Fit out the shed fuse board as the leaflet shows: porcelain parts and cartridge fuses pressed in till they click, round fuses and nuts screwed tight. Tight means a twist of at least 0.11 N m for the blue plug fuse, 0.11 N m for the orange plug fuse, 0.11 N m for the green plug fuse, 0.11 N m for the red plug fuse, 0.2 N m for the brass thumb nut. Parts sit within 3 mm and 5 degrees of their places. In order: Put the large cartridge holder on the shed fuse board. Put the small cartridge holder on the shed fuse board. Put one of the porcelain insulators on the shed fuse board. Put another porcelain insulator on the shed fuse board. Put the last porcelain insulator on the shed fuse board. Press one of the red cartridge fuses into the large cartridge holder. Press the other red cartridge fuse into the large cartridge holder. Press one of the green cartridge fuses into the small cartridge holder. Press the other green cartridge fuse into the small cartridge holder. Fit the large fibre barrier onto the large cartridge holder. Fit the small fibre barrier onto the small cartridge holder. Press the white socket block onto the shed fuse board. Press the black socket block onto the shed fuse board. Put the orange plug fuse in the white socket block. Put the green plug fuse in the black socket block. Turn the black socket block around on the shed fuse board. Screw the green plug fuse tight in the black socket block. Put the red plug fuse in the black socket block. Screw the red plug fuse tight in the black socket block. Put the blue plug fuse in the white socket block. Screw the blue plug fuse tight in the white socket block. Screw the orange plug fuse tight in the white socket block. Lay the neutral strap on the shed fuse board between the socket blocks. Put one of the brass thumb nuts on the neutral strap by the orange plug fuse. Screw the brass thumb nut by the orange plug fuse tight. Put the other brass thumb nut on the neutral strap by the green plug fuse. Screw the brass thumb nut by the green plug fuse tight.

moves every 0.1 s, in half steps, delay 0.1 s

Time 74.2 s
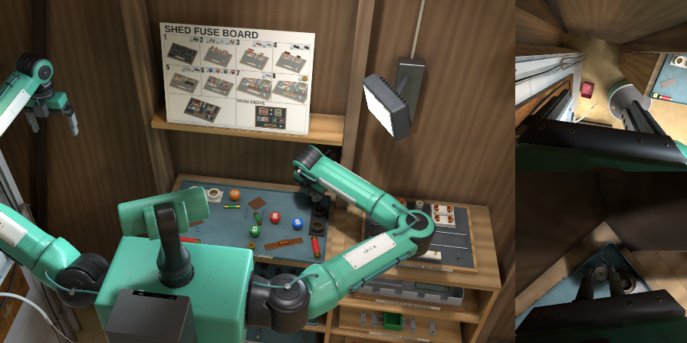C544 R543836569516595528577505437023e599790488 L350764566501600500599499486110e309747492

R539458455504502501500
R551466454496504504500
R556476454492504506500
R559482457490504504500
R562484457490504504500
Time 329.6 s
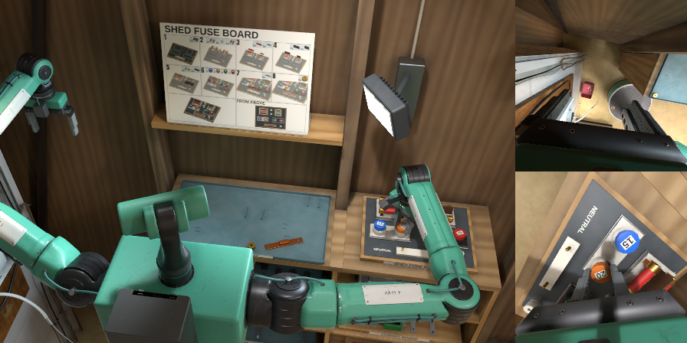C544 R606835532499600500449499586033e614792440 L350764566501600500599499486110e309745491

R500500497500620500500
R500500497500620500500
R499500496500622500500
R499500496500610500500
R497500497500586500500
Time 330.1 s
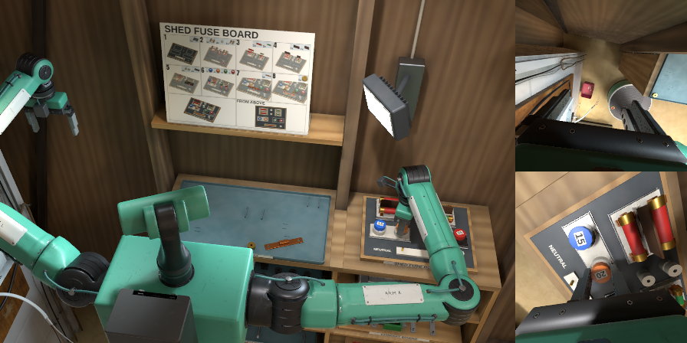C544 R606835532499600501553500585033e614792439 L350764566501600500599499486110e309745491

R499500499500560500500
R499500499500540500500
R499500499500524500500
hold
hold
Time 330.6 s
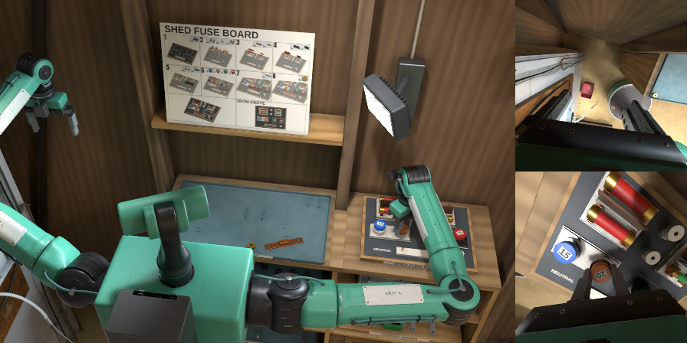C544 R606835532499600501583501556033e614792439 L350764566501600500599499486110e309745491

hold
R499498499500502500510
R499498499500502500508
hold
R500498497
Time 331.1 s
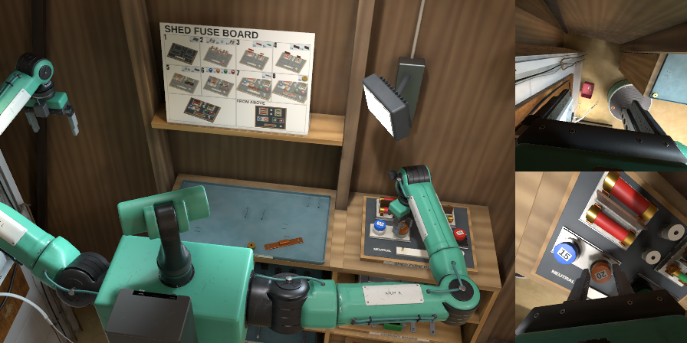C544 R606835532499600501583501555041e614792439 L350764566501600500599499486110e309745491

hold
R500500497
R500490497
R500470497
R479458499500490500493e501490510
R441460498500472500500
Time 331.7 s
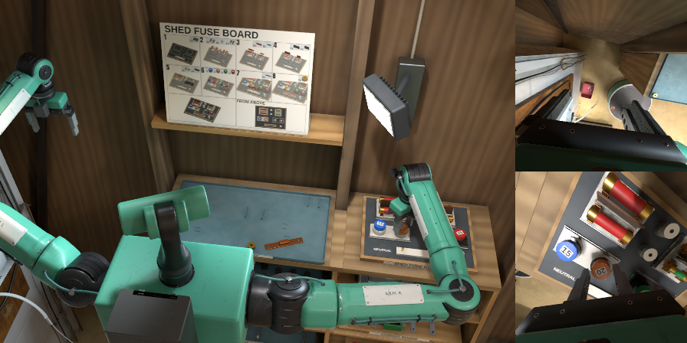C544 R606831532499600501583501556039e614792439 L350764566501600500599500486110e309745491

R404470495501458499492
R380484494500450500500
R370492492500448500500
R367498492500446500500
R367498492500448500500
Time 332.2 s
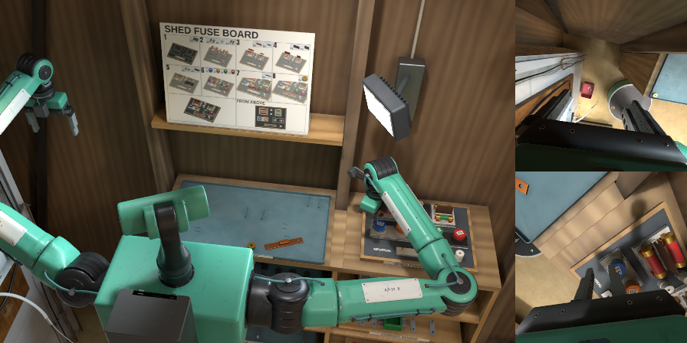C544 R578826531500600501554499584026e614791445 L350764566501600500599499486110e309745491

R366498491499448501500
R366498491499448501500e482510581
R367500492499450501500e475508591
R368502494500452500500
R373506492500454500500
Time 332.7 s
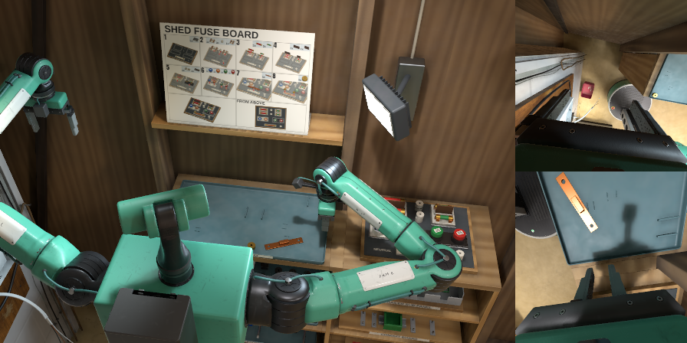C544 R543826529500600500511500599026e610794464 L350764566501600500599499486110e309744491

R387514492500460503500e460508589
R408526493500468503500e464496571
R435532495499476501500e472498551
R458532495499482501500
R479524496501488501500
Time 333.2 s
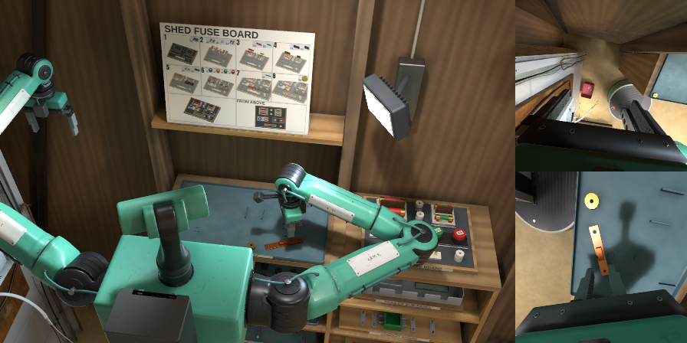C544 R519832527501600500480501598026e600796485 L350764566501600500599499486110e309745491

R491512497
hold
hold
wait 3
R504498499
hold
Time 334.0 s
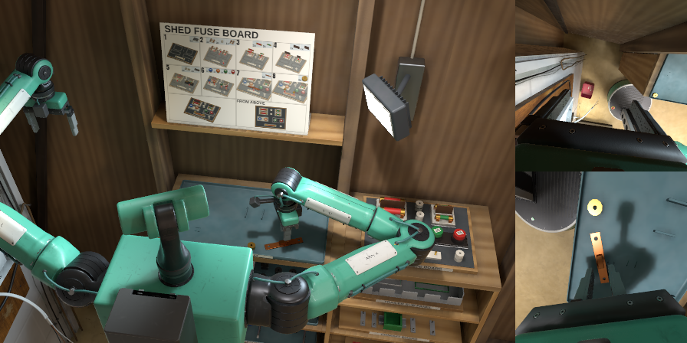C544 R517835527500600500477500597026e599797487 L350764566501600500599499486110e309745491

hold
hold
R494508497
R490518496
R491530494
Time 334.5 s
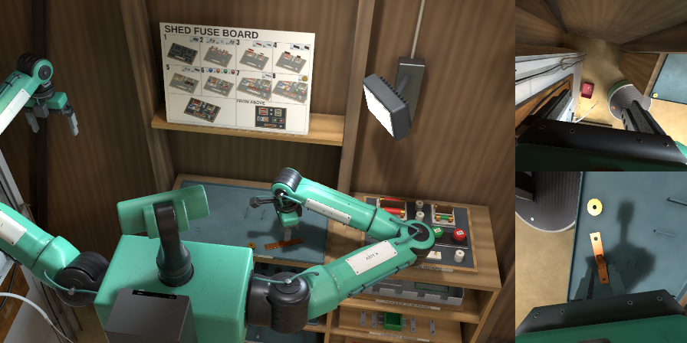C544 R516836527500600500477500597026e599798487 L350764566501600500599499486110e309745491

R496538496
R500534497
R500524497
R500512497
hold
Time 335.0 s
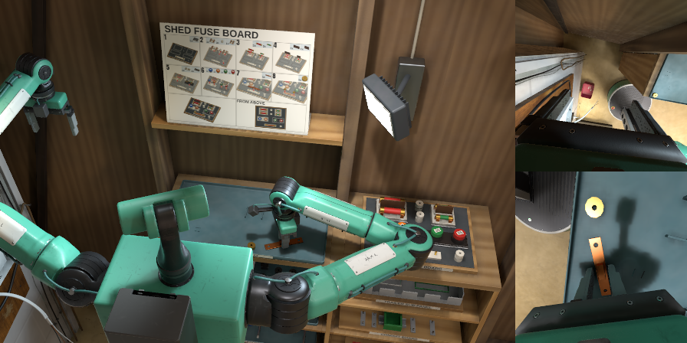C544 R516844527500600500477500597026e599802487 L350764566501600500599499486110e309745491

hold
R501498499499500501474
hold
hold
hold
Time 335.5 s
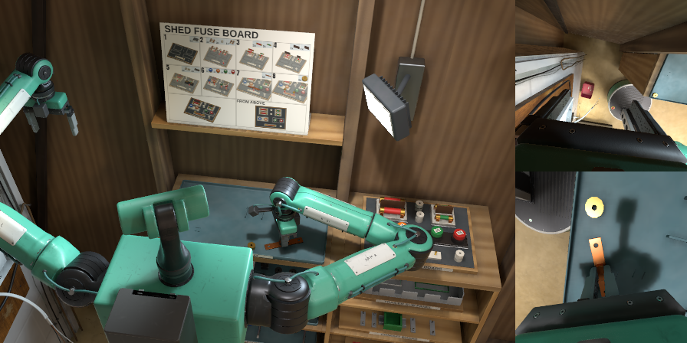C544 R516844527499600500477500597011e599802486 L350764566501600500599499486110e309745491

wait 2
R501482499
R506462497500502500500
R517438497500506500500
R534424494501510499500
R566426490500512500500
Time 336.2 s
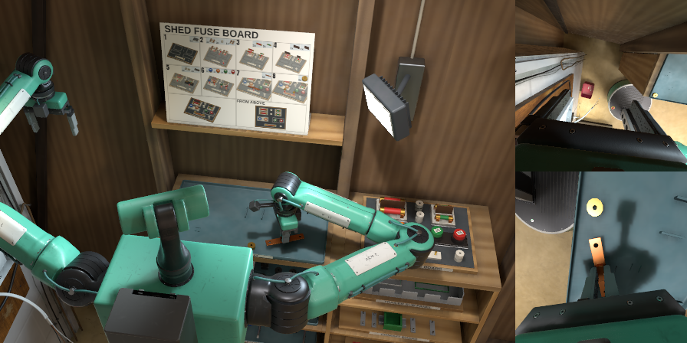C544 R517837527500600500478500598011e599799486 L350764566501600500599499486110e309745491

R595442484500512500500
R614466481500512500500
R620484481500512500500
R623494481499512499500
R623498481500512497500
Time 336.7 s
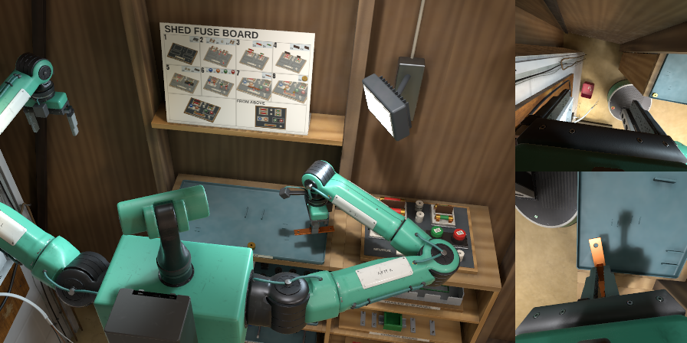C544 R541825523499600500489500599011e610792464 L350764566501600500599499486110e309745491

R623498481501514499500
R624498479500514500500
R624498479500512500500
R623498481501512499500
R620498481501512499500
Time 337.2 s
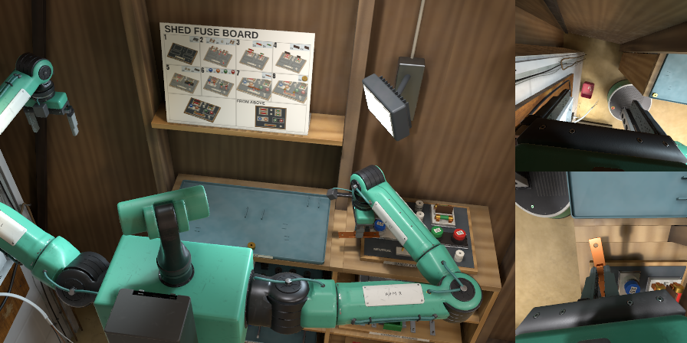C544 R574825519499600500501500600011e615789437 L350764566501600500599499486110e309745491

R620498481500512497500
R616502480499512499500
R607506482500512500500
R590514485501510499500
R571522488501510499500
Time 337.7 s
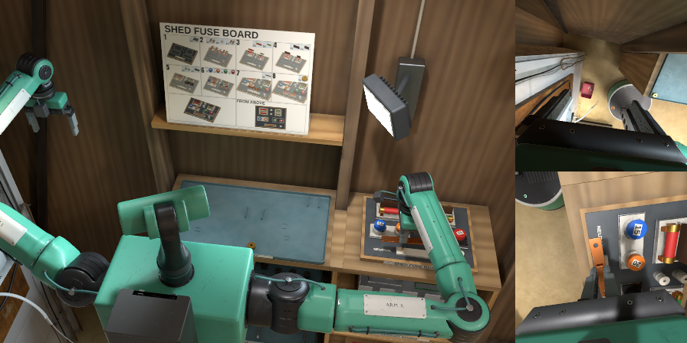C544 R604826514498600500512500599011e614786422 L350764566501600500599499486110e309745491

R544526493
R523526494499504499500
R508516497
hold
hold
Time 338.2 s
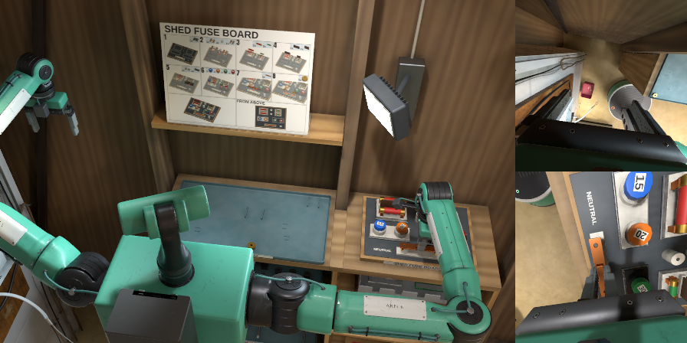C544 R616832513499600500517500599011e613785420 L350764566501600500599499486110e309745491

hold
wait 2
R496496499
hold
R496498499
hold
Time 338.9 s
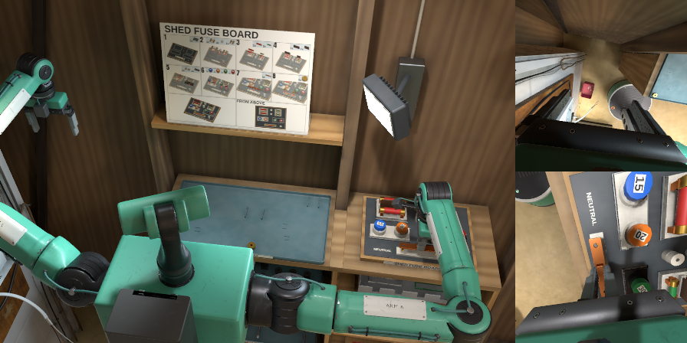C544 R615832513499600500517500599011e613785420 L350764566501600500599499486110e309745491

R499498499
hold
R500504500503502503500
R501512501503502506500
R503514500
R499512499
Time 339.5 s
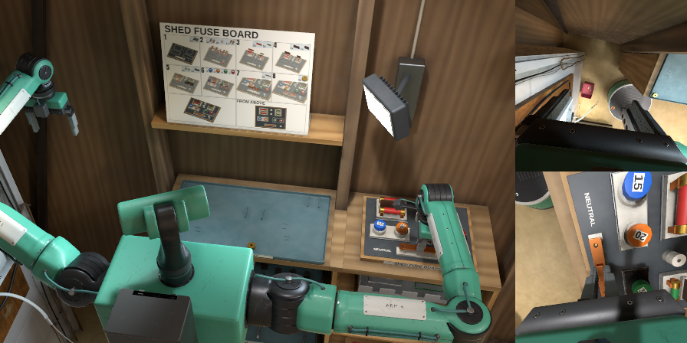C544 R616834513497600501518499598011e613785419 L350764566501600500599499486110e309745491

R499512499
R499512499
R499514499
R499514499
hold
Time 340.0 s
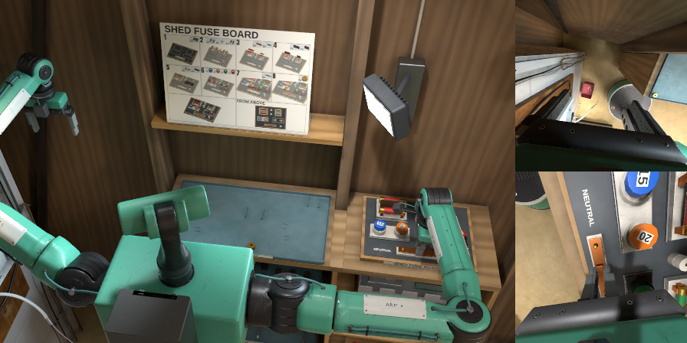C544 R615838513497600501518499598011e613785419 L350764566501600500599499486110e309745491

hold
hold
R499500499
R499498499500500500510
R499498499500500500507
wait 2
